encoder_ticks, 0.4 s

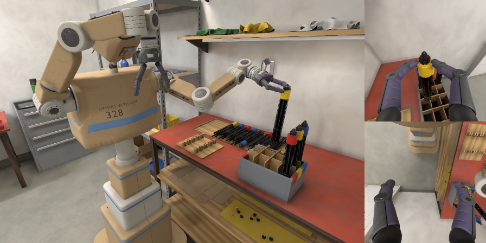R joints 154 -19 -138 56 70 95 -156, 283 33 1269, 0 0 -100, 0 100 0, 126, tips 0 -74 146, 0 74 147. L joints 77 -5 58 93 6 -100 22, 602 466 1230, 94 -20 -28, -21 -98 0, 25, tips 0 20 145, 0 -22 146. Torso joints 519. Base. Camera 933 -395 1447, -69 61 -39, 67 74 -4
3803,1836,474,2688,2839,3133,275,126,0,-74,146,0,74,147,2925,1991,2713,3106,2120,912,2302,25,0,20,145,0,-22,146,519,0,0,2048

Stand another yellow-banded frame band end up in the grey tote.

3804,1836,474,2689,2839,3132,275,126,0,-74,146,0,74,147,2971,1987,2748,2989,2111,933,2264,10,0,-7,133,0,18,124,519,0,0,2048
